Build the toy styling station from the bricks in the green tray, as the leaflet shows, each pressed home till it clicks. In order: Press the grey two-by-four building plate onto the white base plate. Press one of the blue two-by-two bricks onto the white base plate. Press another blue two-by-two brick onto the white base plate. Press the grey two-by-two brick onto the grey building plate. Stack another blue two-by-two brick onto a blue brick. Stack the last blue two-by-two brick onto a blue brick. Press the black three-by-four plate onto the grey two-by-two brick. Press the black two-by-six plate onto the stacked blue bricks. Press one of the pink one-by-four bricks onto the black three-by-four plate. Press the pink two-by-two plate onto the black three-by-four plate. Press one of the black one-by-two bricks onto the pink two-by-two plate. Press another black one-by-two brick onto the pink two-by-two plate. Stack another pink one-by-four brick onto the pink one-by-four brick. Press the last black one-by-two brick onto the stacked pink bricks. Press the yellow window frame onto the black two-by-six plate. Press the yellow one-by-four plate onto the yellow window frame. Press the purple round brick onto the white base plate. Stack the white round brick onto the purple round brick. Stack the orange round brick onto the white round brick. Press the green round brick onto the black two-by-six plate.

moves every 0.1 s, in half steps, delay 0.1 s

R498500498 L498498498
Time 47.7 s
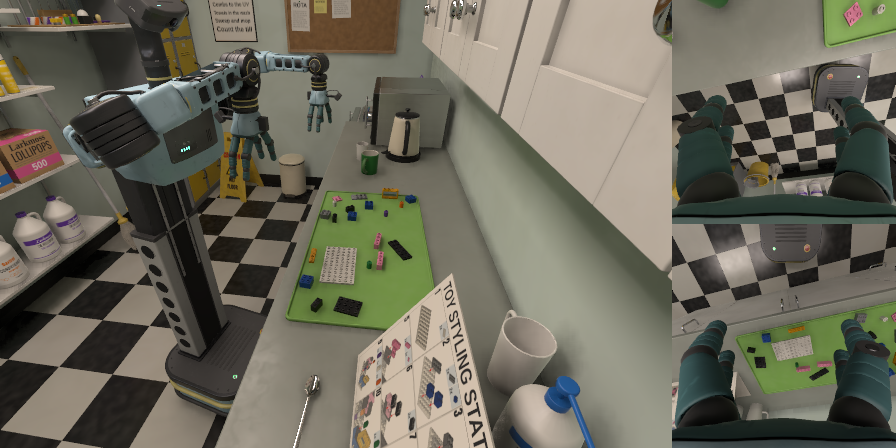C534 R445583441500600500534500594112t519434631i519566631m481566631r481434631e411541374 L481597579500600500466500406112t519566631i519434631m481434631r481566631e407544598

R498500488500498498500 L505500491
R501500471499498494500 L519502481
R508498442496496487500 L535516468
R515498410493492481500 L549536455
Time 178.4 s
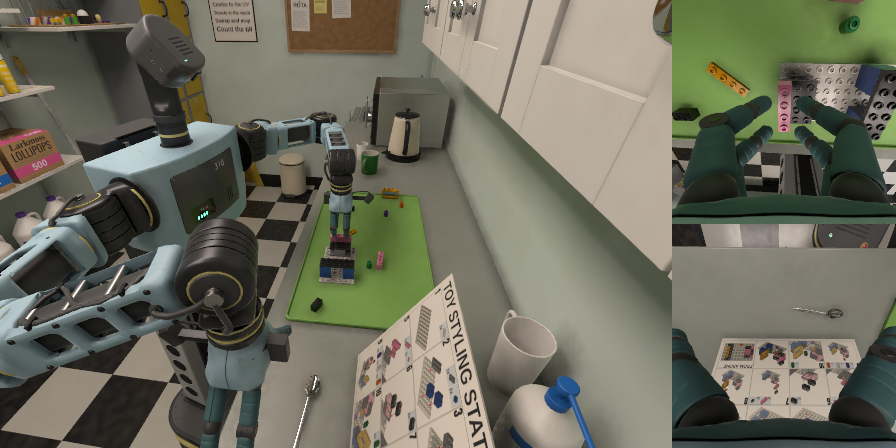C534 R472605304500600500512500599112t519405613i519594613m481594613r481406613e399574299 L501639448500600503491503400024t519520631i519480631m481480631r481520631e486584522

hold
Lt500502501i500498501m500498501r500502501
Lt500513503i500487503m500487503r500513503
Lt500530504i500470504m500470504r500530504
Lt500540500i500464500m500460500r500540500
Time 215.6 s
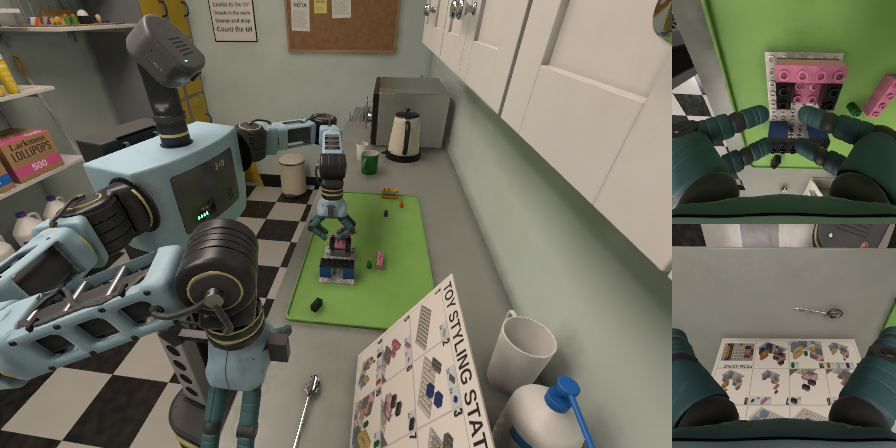C534 R472605304500600500512500599112t519405613i519594613m481594613r481406613e399574299 L495640438498599485600500491023t519519609i519480609m481481609r481519609e486585522

hold
hold
hold
hold
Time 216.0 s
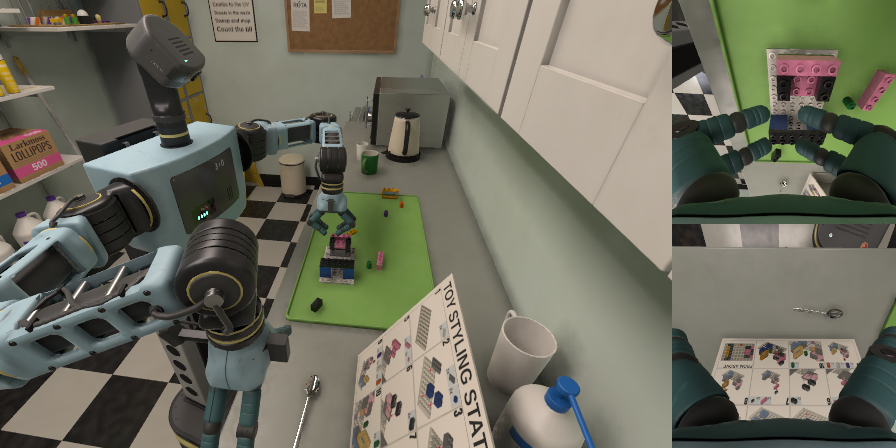C534 R472605304500600500512500599112t519405613i519594613m481594613r481406613e399574299 L495636438498599485600500491023t519519609i519480609m481480609r481519609e486584522

Lt500506507i500495507m500495507r500506507
Lt500519517i500481518m500481518r500520518
Lt500534521i500464522m500464522r500536522
Lt500539515i500463517m500463517r500537517
Lt500527506i500469506m500469506r500531506
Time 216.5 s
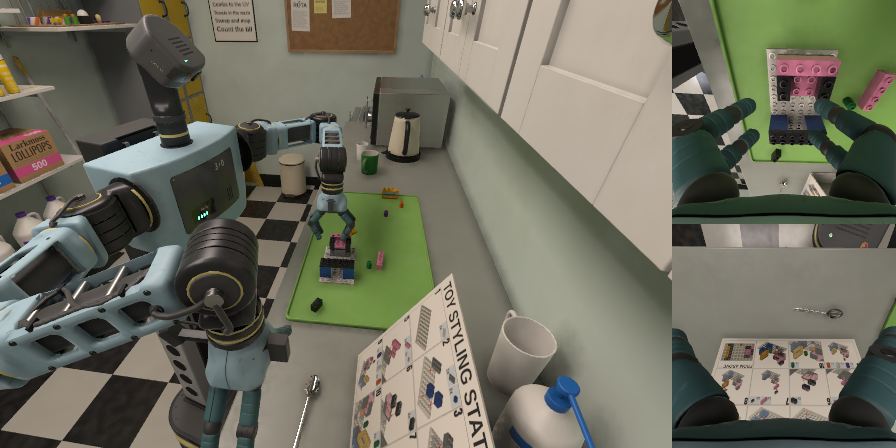C534 R472605304500600500512500599112t519405613i519594613m481594613r481406613e399574299 L495637438498599485600500491070t519544629i519458628m481458628r481542628e486584522

Li500482500m500482500r500518500
L498498502t500505499
hold
Lt500496500i500506500m500507500r500493500
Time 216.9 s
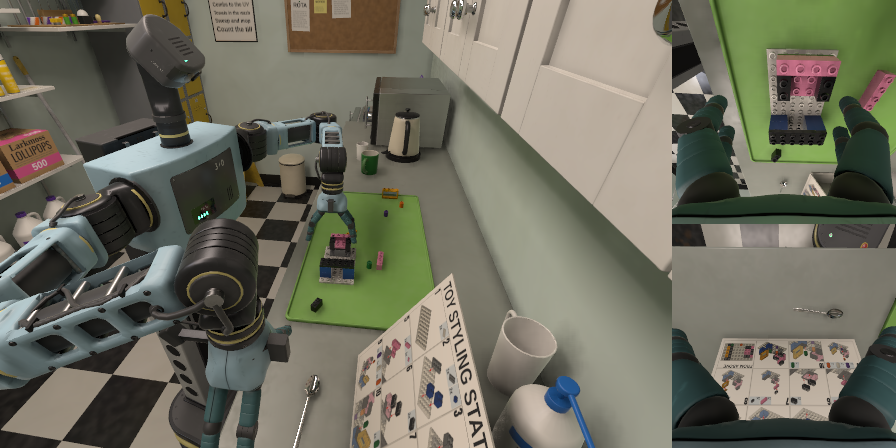C534 R472605304500600500512500599112t519405613i519594613m481594613r481406613e399574299 L495636438498599485600500491112t519565631i519434631m481434631r481566631e486584522

L502500500t500488500i500513500m500513500r500487500
L506500500t500488500
L510500501t500489500i500511500m500512500r500488500
L512498501502500500500t500489500i500511500m500512500r500488500
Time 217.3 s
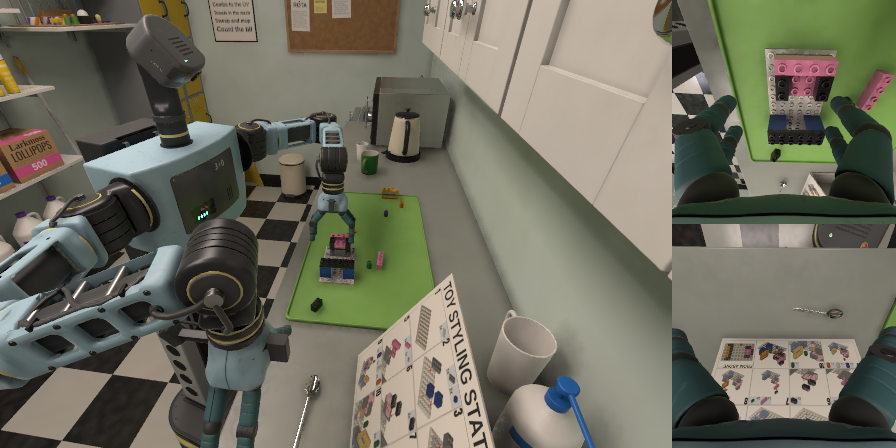C534 R472605304500600500512500599112t519405613i519594613m481594613r481406613e399574299 L495636438498599485600500491092t519554631i519445631m481446631r481554631e486584522

L516498501t500489500i500512500m500512500r500488500
L520498499504502500500t500489500i500512500m500512500r500488500
L526500500t500489500i500511500m500512500r500488500
L530500500504504498500t500489500i500512500m500512500r500488500
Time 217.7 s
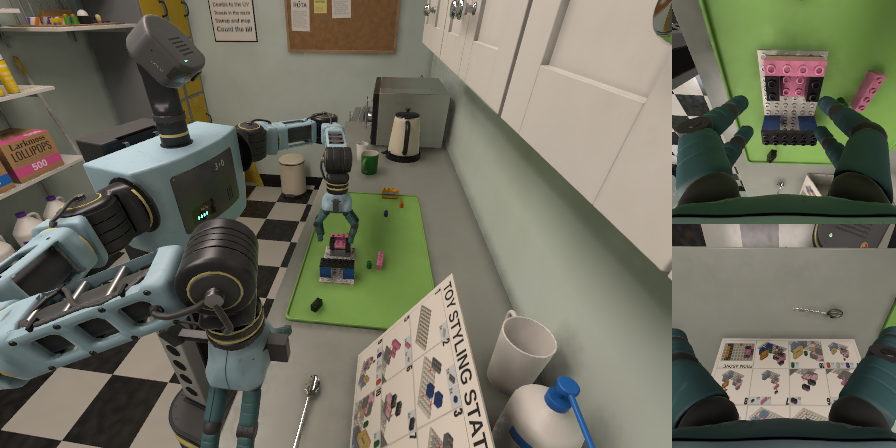C534 R472605304500600500512500599112t519405613i519594613m481594613r481406613e399574299 L499636437498599486599501490064t519539631i519459631m481460631r481540631e487584520

L534500500504504498500t500488500i500512500m500512500r500488500
L538500498504504498500t500488500i500512500m500512500r500488500
L542500498504502498500t500487500i500512500m500512500r500488500
L546500497506502498500t500494500i500512500m500511500r500489500
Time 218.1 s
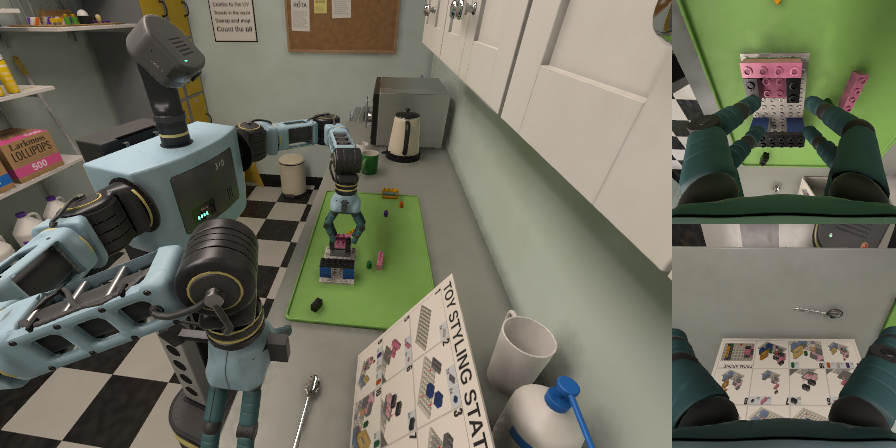C534 R472605304500600500512500599112t519405613i519594613m481594613r481406613e399574299 L506636437498599489599501488037t519525631i519472631m481473631r481527631e489584518

L550500499506504498500t500494500i500506500m500505500r500494500
L552500497506504498500t500499500r500498500e520492471
L552502499506504496500t500494498i500505498m500505498r500495498
L552504497506504496500t500499500i500502500m500502500r500498500
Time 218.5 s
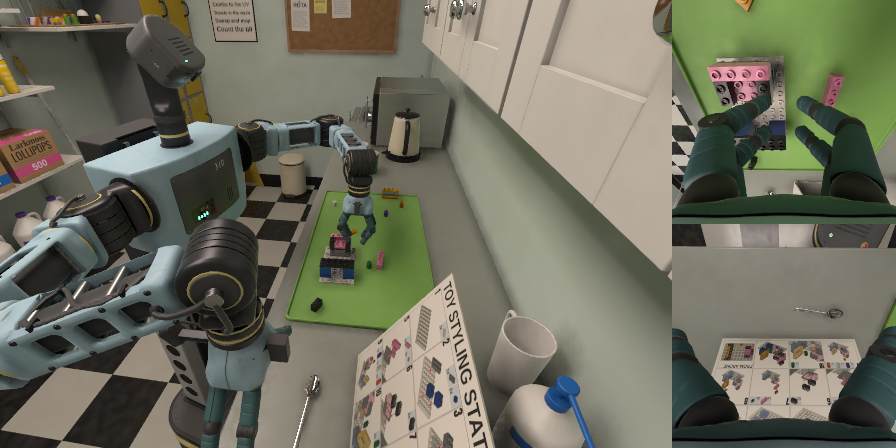C534 R472605304500600500512500599112t519405613i519594613m481594613r481406613e399574299 L515637437498600493599501486025t519520631i519479631m481479631r481520631e492584514

L550506499506504496500r500499500
L548508499506504498500
L544510499506504498500
L540512498
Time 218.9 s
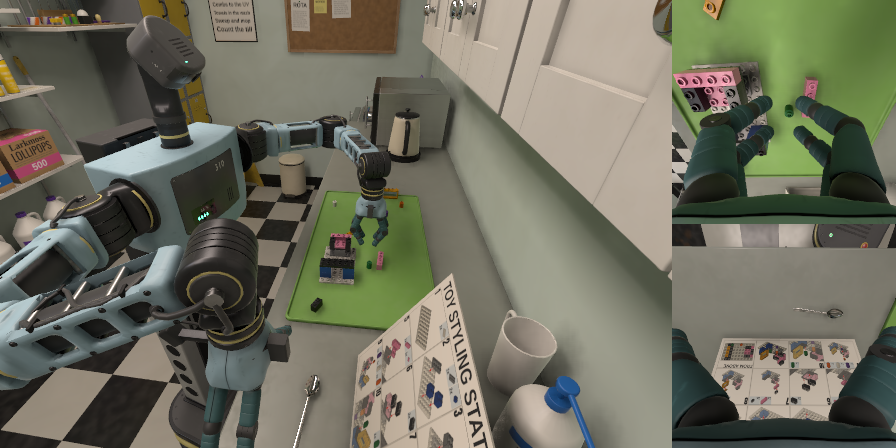C534 R472605304500600500512500599112t519405613i519594613m481594613r481406613e399575299 L522638436498600496599501484023t519519631i519481631m481481631r481519631e494584510

L536514498504502496500
L530516500504502496500
L522518499
L516518501502502498500
